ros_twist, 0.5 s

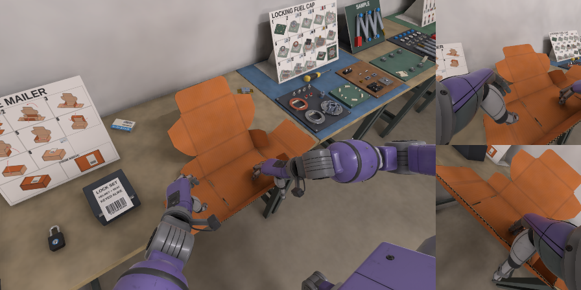R 396 -40 840, -6 -2 -100, 97 23 -6, 96, tips 15 -10 124, 21 104 125, 5 100 125, -13 105 122. L 449 194 947, 12 -54 -84, -97 14 -22, 50, tips 15 -14 124, 21 -79 126, 4 -79 125, -13 -79 122. Base. Camera 183 341 1520, 51 -39 -77, -57 -82 3

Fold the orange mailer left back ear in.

right_twist: {linear: {x: 0.000, y: 0.000, z: 0.000}, angular: {x: 0.00, y: 0.00, z: 0.00}}
right_gripper: {position: 0.096}
right_thumb: {thumb_x: 0.000, thumb_y: 0.000, thumb_z: 0.000}
right_index: {index_x: 0.000, index_y: 0.000, index_z: 0.000}
right_middle: {middle_x: -0.001, middle_y: 0.007, middle_z: -0.003}
right_ring: {ring_x: 0.000, ring_y: 0.000, ring_z: 0.000}
left_twist: {linear: {x: -0.058, y: -0.002, z: 0.006}, angular: {x: 0.50, y: -0.80, z: -0.29}}
left_gripper: {position: 0.050}
left_thumb: {thumb_x: 0.000, thumb_y: 0.000, thumb_z: 0.000}
left_index: {index_x: 0.000, index_y: 0.000, index_z: 0.000}
left_middle: {middle_x: 0.000, middle_y: 0.000, middle_z: 0.000}
left_ring: {ring_x: 0.000, ring_y: 0.000, ring_z: 0.000}
cmd_vel: {linear: {x: 0.000, y: 0.000}, angular: {z: 0.002}}
